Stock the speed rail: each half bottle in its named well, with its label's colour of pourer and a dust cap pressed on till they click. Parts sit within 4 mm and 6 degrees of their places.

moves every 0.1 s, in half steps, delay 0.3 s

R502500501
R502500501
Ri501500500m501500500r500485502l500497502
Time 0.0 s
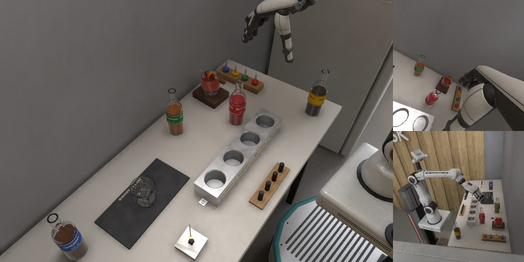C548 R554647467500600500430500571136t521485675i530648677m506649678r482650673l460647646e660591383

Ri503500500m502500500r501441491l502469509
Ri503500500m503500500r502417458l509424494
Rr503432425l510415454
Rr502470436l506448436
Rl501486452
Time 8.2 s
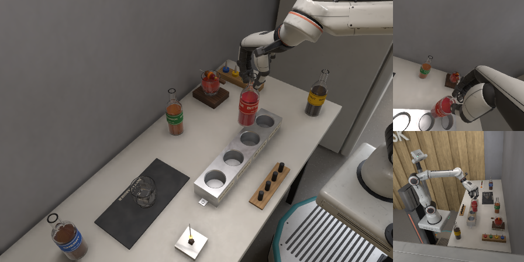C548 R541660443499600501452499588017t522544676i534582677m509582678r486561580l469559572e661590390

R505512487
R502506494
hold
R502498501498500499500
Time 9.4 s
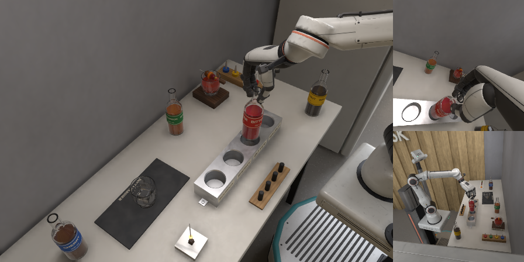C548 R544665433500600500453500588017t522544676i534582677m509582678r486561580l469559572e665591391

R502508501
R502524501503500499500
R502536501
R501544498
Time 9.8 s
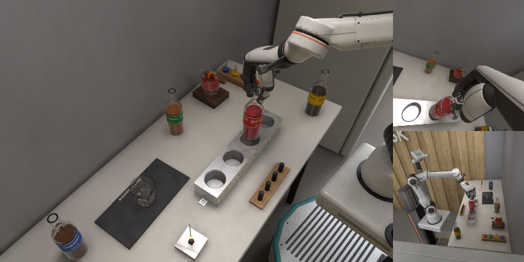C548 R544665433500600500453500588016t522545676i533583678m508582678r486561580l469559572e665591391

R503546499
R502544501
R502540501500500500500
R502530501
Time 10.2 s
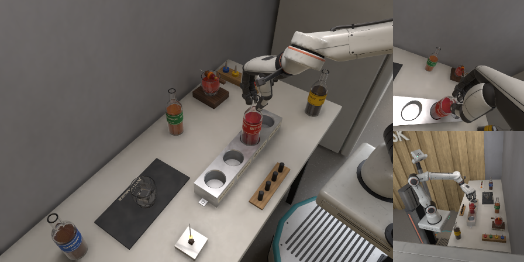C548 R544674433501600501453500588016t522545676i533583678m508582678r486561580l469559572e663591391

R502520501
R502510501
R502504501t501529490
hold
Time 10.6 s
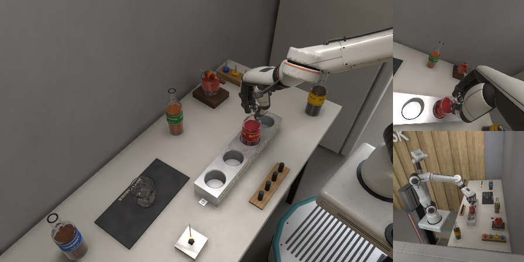C548 R544682433501600501453500588016t522545676i533583678m508582678r486561580l469559572e661590391

hold
R502502501t500515496i499493498m500492496
R502500501t501500500i500500501m500499500
Rt500499500i500501500m500501500
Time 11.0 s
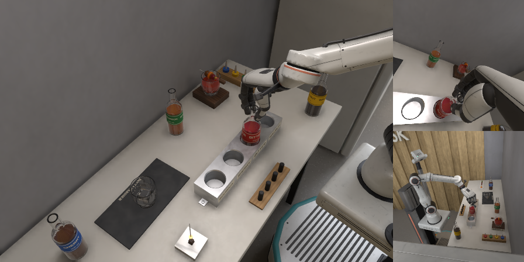C548 R544684433501600501453499588016t521545676i533582677m508582678r486561580l469559572e660590391

Rt500499500i500502500m500501500
Rt500499499i500502499m500502499
Rt500498500i500503500m500502500
R500496500t500494500i500508500m500510500r500500504l501498504
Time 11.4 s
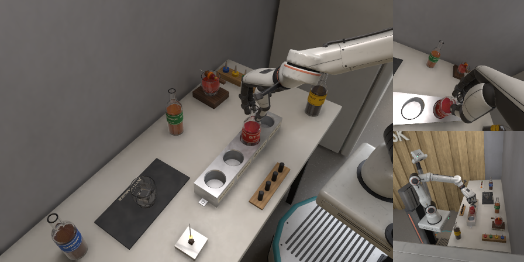C548 R544684433501600501453499588020t521542677i534584678m508583678r486561580l469559572e660590391

R500486500t500497500m501511500r500498505
R500466500t500499500m501508500r500497510l501497508
R499450502t500502500m501501500l500499505
R485440507r500500505l500499503
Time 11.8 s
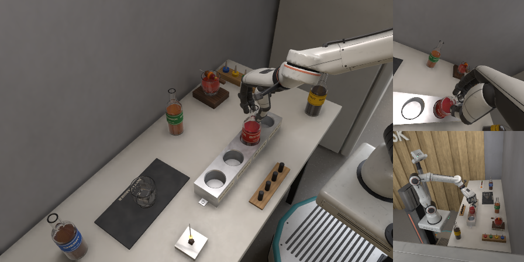C548 R544683433501600501453500588031t521538676i534590678m508590678r486560582l469558574e660590391

R463442514r500500503l501500502
R436456524r500500503l501500502
R419474530l501500502
R409490533r500499502l500500503
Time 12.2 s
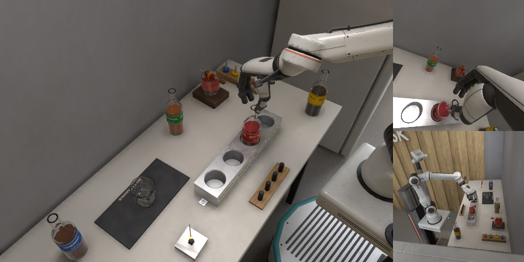C548 R542674433501600501453499588033t521539676i534593678m509594678r486558590l469556580e661590391

R407496534
R407502534
R407504534501498504500
R409504535
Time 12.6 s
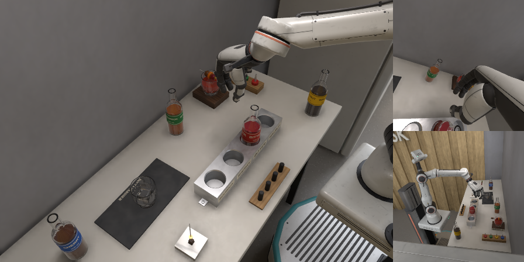C548 R525667439502600501453500588032t521540676i534593678m509594678r486557593l470556583e644589394

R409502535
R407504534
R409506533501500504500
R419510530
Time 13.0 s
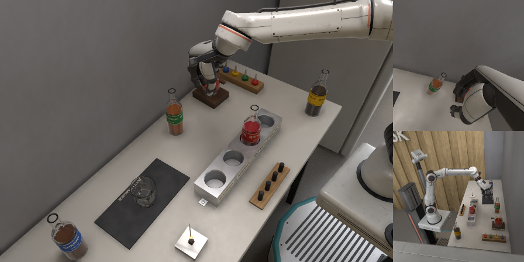C548 R504668446502600500453501588032t521540676i534593678m509594678r486557594l469556585e624592398

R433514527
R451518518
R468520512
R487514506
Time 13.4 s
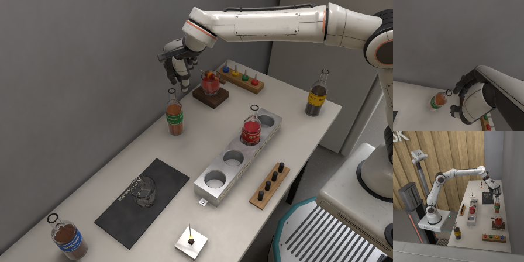C548 R483670454502600500452501588032t521540676i534593678m509594678r486557594l469556585e604601403

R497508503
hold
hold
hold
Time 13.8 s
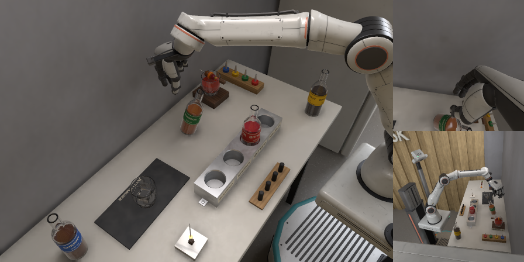C548 R476673456501600500452500588032t521540676i534593678m509594678r486557594l469556585e596606405

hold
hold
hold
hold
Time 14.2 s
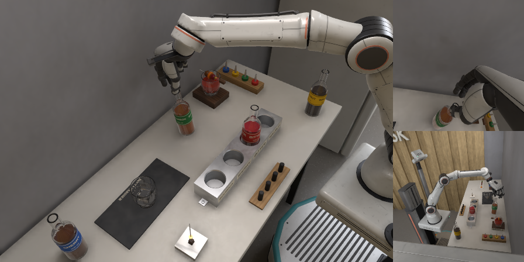C548 R476674456500600500452500588032t521540676i534593678m509594678r486557594l469556585e597606405

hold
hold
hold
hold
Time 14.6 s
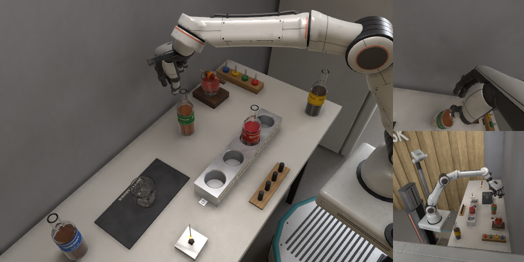C548 R476674456500600500452500588032t521540676i534593678m509594678r486557594l469556585e597606405

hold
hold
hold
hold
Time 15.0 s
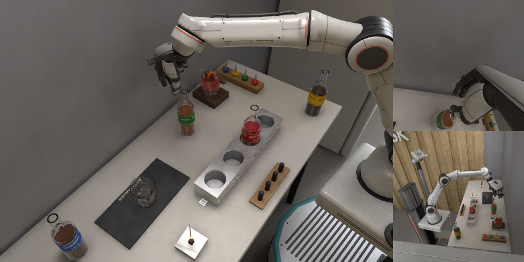C548 R476674456500600500452500588032t521540676i534593678m509594678r486557594l469556585e597606405

R507498498
R515498499
R530496498
R543494499
R544496497
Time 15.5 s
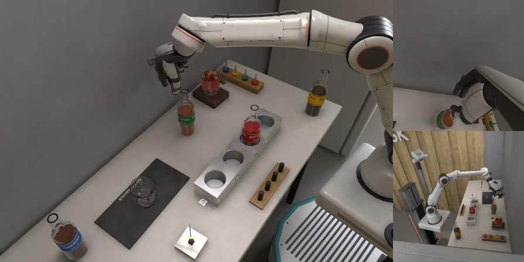C548 R477674456500600500452500588032t521540676i534593678m509594678r486557594l469556585e597606405

R539498497
R526498499
R515496501
R506498500
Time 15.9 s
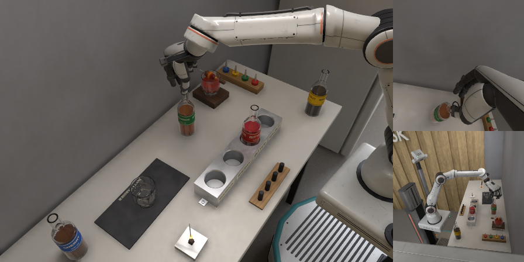C548 R484674456500600501452499588032t521540676i534593678m509594678r486557594l469556585e604601404

hold
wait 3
R504496499
hold
hold
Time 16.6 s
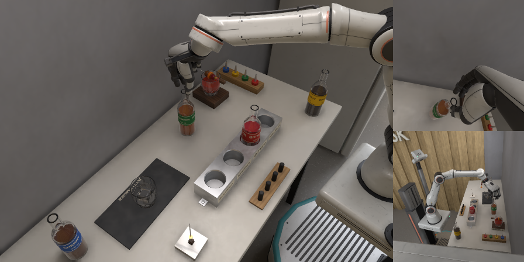C548 R487674456500600500452500588032t521540676i534593678m509594678r486557594l469556585e607599403

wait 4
R502500501
R502506501
R504518501
R504530501
R504534501
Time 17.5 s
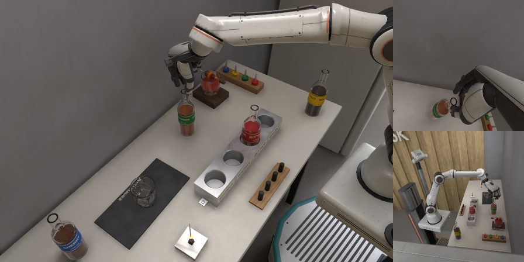C548 R487674456500600500452500588032t521540676i534593678m509594678r486557594l469556585e607599403

R503532499
R503524499
R503518499
R504510501
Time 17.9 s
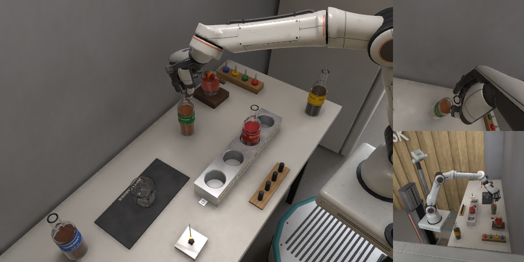C548 R487680456500600500452500588032t521540676i534593678m509594678r486557594l469556585e606600404

hold
hold
R503498499
hold
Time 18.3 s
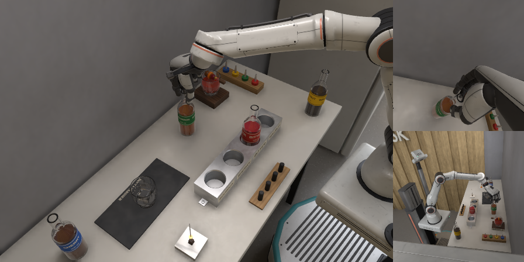C548 R487685456500600500452500588032t521540676i534593678m509594678r486557594l469556585e605600404

hold
Rt500502500i500498500m500498500
R504500501t500504500i500495500m500496500
Rt500504500m500496500
Rt500504500i500495500m500496500
Rt500504500i500495500m500496500
Rt500504500i500495500m500496500
Rt500499500i499500500m500496500
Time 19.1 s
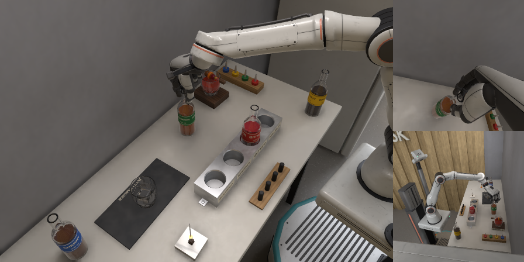C548 R488685456500600500452500588027t521542676i534590678m509591678r486557594l469556585e605600404

Ri500501500m500495500
Rt501507498i499496499m500499499
Rt502519495i499490497m500495497r500501497l501500497
R503496499t502520494m500494496r500500496l501501496
